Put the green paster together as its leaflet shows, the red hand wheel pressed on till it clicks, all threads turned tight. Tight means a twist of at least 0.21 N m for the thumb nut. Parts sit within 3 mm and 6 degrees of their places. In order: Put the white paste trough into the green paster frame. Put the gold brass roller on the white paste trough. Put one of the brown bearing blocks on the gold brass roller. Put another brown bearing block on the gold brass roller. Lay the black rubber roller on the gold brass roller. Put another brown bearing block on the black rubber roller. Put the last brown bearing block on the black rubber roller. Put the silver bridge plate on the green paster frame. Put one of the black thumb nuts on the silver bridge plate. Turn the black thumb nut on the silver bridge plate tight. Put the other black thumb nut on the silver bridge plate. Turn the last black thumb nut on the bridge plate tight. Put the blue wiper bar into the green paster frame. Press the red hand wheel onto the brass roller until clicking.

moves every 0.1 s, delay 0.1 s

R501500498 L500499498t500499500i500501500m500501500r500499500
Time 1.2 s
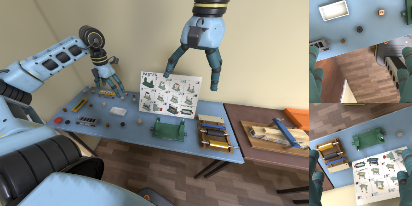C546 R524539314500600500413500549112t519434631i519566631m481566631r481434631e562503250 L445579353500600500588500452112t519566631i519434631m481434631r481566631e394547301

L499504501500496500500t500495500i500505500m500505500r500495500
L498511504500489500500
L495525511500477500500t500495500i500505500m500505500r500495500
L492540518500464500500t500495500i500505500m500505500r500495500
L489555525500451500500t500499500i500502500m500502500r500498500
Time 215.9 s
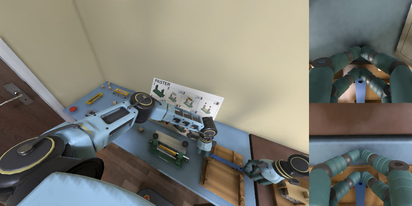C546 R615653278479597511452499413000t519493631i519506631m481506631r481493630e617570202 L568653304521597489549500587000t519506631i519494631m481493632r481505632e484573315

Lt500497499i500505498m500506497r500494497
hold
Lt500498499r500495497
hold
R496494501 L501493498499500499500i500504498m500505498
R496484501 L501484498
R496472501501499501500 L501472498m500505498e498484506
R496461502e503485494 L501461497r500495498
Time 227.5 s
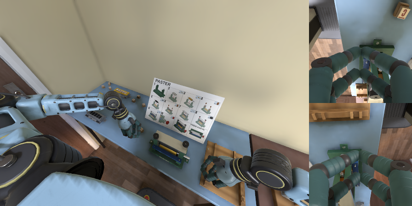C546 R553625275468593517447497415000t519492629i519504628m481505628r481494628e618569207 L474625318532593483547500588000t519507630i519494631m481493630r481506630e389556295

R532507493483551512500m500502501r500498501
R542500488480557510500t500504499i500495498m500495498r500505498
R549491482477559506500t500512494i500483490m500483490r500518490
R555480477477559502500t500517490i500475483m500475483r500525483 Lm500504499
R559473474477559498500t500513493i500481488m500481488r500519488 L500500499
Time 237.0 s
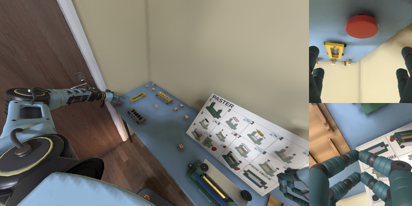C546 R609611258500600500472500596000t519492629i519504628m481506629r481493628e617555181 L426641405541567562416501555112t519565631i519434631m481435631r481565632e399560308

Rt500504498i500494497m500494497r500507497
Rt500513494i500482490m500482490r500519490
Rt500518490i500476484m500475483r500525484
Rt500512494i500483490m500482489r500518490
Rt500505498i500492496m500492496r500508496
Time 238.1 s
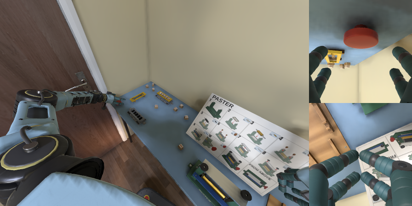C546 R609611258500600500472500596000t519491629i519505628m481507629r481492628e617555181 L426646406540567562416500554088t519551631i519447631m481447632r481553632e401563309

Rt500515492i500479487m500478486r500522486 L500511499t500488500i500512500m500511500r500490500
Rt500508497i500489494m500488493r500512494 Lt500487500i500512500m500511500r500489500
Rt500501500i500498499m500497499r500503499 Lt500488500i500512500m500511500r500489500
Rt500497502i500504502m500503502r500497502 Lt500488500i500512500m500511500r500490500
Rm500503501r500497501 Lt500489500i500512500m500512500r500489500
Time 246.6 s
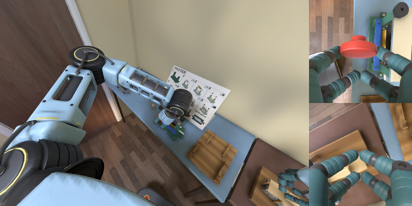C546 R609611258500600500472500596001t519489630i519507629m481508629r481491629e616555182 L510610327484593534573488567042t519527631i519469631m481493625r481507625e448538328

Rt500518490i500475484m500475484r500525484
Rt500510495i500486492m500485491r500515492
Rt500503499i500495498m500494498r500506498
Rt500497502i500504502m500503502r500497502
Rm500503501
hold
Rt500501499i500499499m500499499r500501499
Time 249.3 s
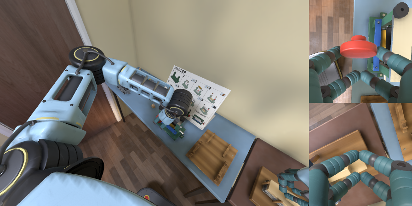C546 R609611258500600500472500596000t519492629i519504628m481506628r481494628e616555181 L510610327484593534573488567042t519527631i519469631m481493625r481507625e448538328

Rt500511495i500484491m500484491r500516491
Rt500504499i500494497m500493497r500507497
Rt500497502i500503502m500503502r500497502
Rt500497501i500503501m500503501
Rr500498501
Rt500504499i500495498m500496498r500504498
Rt500512494i500483491m500483491r500516491
Rt500519490i500474483m500474483r500526483
Rt500515492i500479487m500479487r500521487
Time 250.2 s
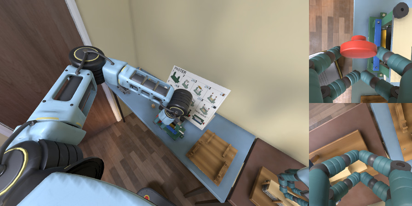C546 R609611258500600500472500596000t519493629i519503628m481505628r481494628e616555181 L510610327484593534573488567042t519527631i519469631m481493625r481507625e448538328

Rt500508497i500488494m500489494r500512494
Rt500501500i500498499m500498499r500502499
Rt500498501i500503501m500503501r500497501
hold
Rt500499500
Rt500503498i500495498m500495498r500505498
Rt500511494i500483491m500483491r500517491
Rt500518490i500475483m500474484r500526484
Rt500514493i500480487m500479487r500521487
Rt500507497i500489494m500489494r500512494
Rt500500501i500499499m500498499r500502499
Rt500497501i500504501m500503501r500498501
Rr500498501
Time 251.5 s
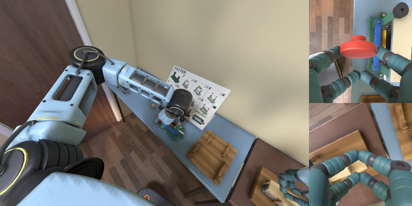C546 R609611258500600500472500596000t519492629i519504628m481506628r481493628e616555181 L510610327484593534573488567042t519527631i519469631m481493625r481507625e448538328

L504500494498500499500
Rt500507497i500489495m500490495r500510495 L514500485495500497500
Rt500516492i500478487m500479487r500521487 L531505477495500497500
Rt500518491i500475484m500475484r500525484 L550511471498500499500
Rt500511495i500484491m500484491r500516491 L565520473506499502500
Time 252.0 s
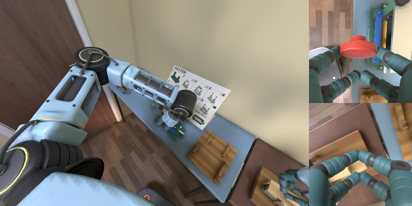C546 R609610258500600500472500596000t519493628i519503627m481505627r481494628e616555181 L516611323486594530573489568042t519527631i519469631m481493625r481507625e452538328

Rt500504498i500494497m500494497r500506497 L576528479516498507500
Rt500497502i500503502m500503502r500497502 L579535485524498510500
Rt500497501i500503501m500503501r500497501 L579539489528498511500
Rm500503501 L566543492526499509500
Rt500503499i500496498m500497498r500504498 L546548497520499506500e558555441
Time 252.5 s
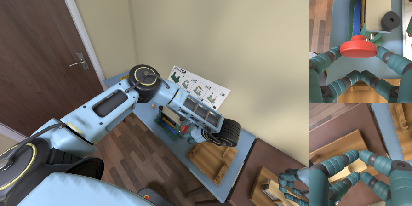C546 R608611258500600500472500596000t519490630i519506629m481507629r481492629e616555181 L545624316473582550573483567042t519527631i519469631m481493625r481507625e489547316

Rt500512494i500484491m500484491r500516491 L524552502513500503500e529559459
Rt500519490i500475483m500474483r500526483 L506555507e510554475
Rt500514492i500480487m500479487r500521487 L495551509504501500500e499546486
Rt500507496i500489494m500489494r500511494 L491542509e495535492
Rt500501500i500499500m500499500r500502500 L492530507
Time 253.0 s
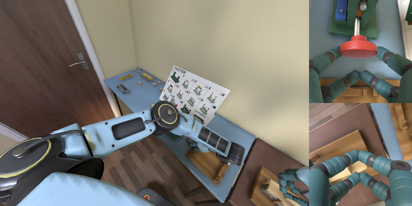C546 R608611258500600500472500596000t519493628i519503627m481505627r481494627e616555182 L553644318469572561573477564042t519527631i519469631m481493625r481507625e503568299

Rt500497502i500503502m500503502r500497502
hold
hold
Rt500508496i500490494m500489494r500511494
Rt500516492i500479487m500478487r500522487
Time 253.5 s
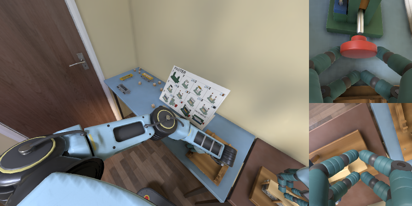C546 R608611258500600500472500596000t519490630i519506629m481507629r481492629e616555182 L551650320469572562573476564042t519527631i519469631m481493625r481507625e502574298

Rt500518489i500475483m500475483r500525483
Rt500510495i500485491m500485491r500516491
Rt500503498i500495497m500494497r500506497
Rt500497501i500503501m500503501r500498501
Rm500503501r500498501
Ri500502501m500502501r500498501
Rt500504499i500495498m500495498r500505498
Rt500512494i500483490m500483490r500517490
Rt500518490i500475483m500475483r500525483
Rt500514492i500480486m500479486r500521486
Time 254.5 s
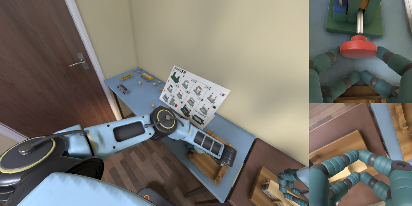C546 R608611258500600500472500596000t519493629i519504627m481505627r481494628e616555182 L552650320469572562573476564042t519527631i519469631m481493625r481507625e502574298

Rt500507497i500489494m500488494r500512494
Rt500501500i500499499m500498499r500502499
Rt500497502i500504502m500504502r500497502
Rt500497501r500497501
hold
Rt500507497i500490495m500489495r500510495
Rt500516492i500478487m500478487r500522487
Rt500518491i500475484m500475484r500525484
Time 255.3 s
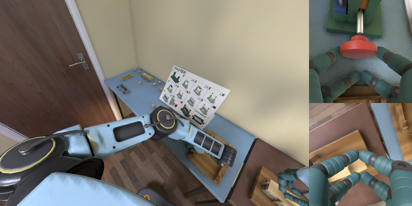C546 R608611258500600500472500596000t519491629i519505628m481507628r481493628e616555182 L552650320469572562573476564042t519527631i519469631m481493625r481507625e502574298

Rt500512494i500482489m500482489r500519489
Rt500505497i500492495m500491495r500509495
Rt500499501i500501501m500500501r500499501
Rt500497501i500504501m500503501r500497501
Ri500503501r500497501
Rt500499500i500501500m500501500r500499500
Rt500509496i500487494m500487494r500513494
Rt500517491i500476485m500476485r500524485
Rt500517491i500477485m500476485r500524485
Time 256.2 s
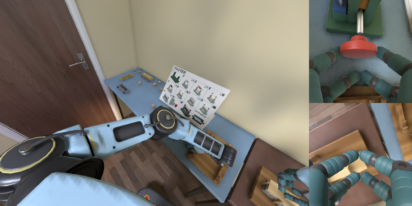C546 R608611258500600500472500596000t519491629i519505628m481506628r481493628e616555182 L552650320469572562573476564042t519527631i519469631m481493625r481507625e502574298

Rt500509496i500487493m500486492r500515492
Rt500503499i500496498m500495498r500505498
Rt500497502i500503502m500503502r500497502
Ri500503501m500503501
hold
Rt500505498i500493497m500493497r500508497
Rt500514493i500482490m500481489r500519489
Rt500518489i500475483m500474483r500526482
Rt500513493i500482489m500481488r500519488
Rt500506497i500491495m500490495r500510495
Rt500499501i500501501m500500501r500499500
Rt500497501i500504502m500503501r500497501 L498500500t500475492i500538485m500509496r500492496
L497500502t500466484i500551471m500522486r500479486
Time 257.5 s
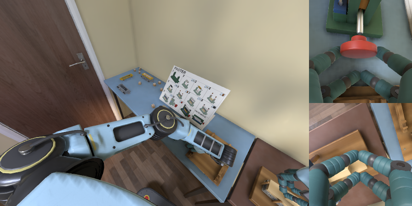C546 R608611258500600500472500596000t519491630i519504628m481506629r481493629e616555182 L552650320469572562573476564042t519527631i519469631m481493625r481507625e502574298

Rt500500499i500501500m500500499r500501500 L496500504t500465484i500552470m500522485r500478485
Rt500509496i500487493m500487493r500513493 L495500506i500552469
Rt500517491i500476485m500476485r500524485 L494500506
Rt500516492i500477485m500477486r500523485 L494500506
Rt500509496i500487493m500486493r500514493 L493499505
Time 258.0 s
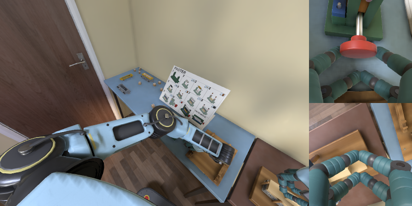C546 R608611258500600500472500596000t519493628i519503627m481505627r481494628e616555182 L550650321470572562573476564041t519526631i519469631m481496624r481506624e501574299

Rt500502500i500497499m500496499r500504499 L493499505
Rt500497501i500503501m500503501r500498501 L494499505
Rt500498501i500503501r500498501 L495499504
hold
Rt500505498i500494497m500494497r500505497
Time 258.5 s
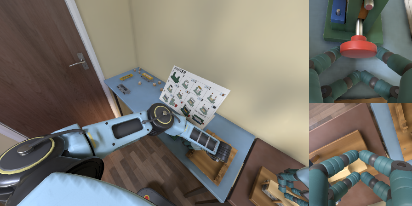C546 R608611258500600500472500596000t519490630i519506629m481507629r481492629e616555182 L549650324470572562573476564041t519526631i519469631m481496624r481506624e499573302

Rt500513494i500482490m500482490r500518490
Rt500518490i500474483m500475483r500525483
Rt500513493i500480488m500481488r500520488
Rt500506497i500490494m500490495r500510494
Rt500500501i500499500m500500501r500501500 L496500502500501500500
Rt500497501i500503501m500503501r500497501 L494500504
Rm500503501 L493500505
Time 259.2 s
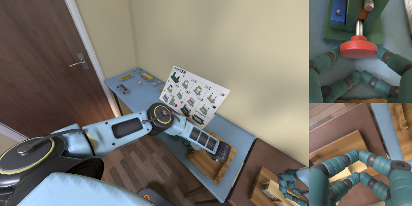C546 R608611258500600500472500596000t519492629i519504628m481505628r481493628e616555182 L548650324470572562573476564041t519526631i519469631m481496624r481506624e499573302

L493500506
Rt500508496i500488494m500488494r500512494 L493500507
Rt500517491i500477486m500477486r500523486 L492500507
Rt500518491i500476484m500475484r500525484 L492500507
Rt500510496i500485492m500485492r500515492 L492500508
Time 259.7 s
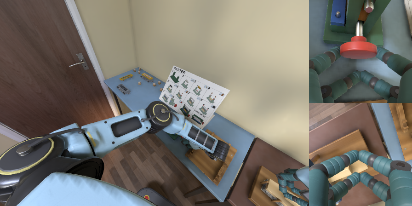C546 R608611258500600500472500596000t519492629i519504628m481505628r481494628e615555183 L547650325470572562574476563041t518526631i519469631m481496624r481506624e497573304

Rt500503499i500495497m500495498r500506498 Lt500464483i500552471
Rt500498502i500503502m500503502r500497502
Rt500498501i500503501
hold
Rt500503498i500495497m500495497r500505497
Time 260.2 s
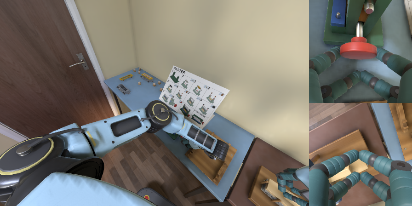C546 R608611258500600500472500596000t519491630i519506629m481507629r481492629e615556183 L547650325470572562574476563041t517526631i519469631m481496624r481506624e497572305

Rt500512494i500483490m500483490r500518490
Rt500518490i500475483m500475483r500526483 Lt502463481i500554467m500523483r500477483
Rt500513493i500481488m500481488r500520488 L492500508t502462480i500556465m500524481r500475481
Rt500506497i500490495m500490495r500510495 L491500510m500525481
Rt500499500i500500501m500499500r500500499 L490500510t501461479i500556464
Rt500497501i500504501m500503501r500496501 L489500510
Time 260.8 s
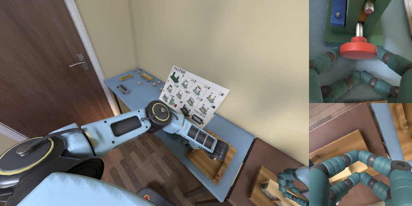C546 R608611258500600500472500596000t519493628i519503627m481505628r481494628e615556183 L547650325470572562574476563041t518526631i519469631m481496624r481506624e497572305

Rt500497501i500503501m500503501r500497501
Rt500499501
Rt500508496i500489494m500489494r500512494
Rt500517491i500477486m500477486r500523486 L490500510
Rt500518490i500476484m500475484r500525484
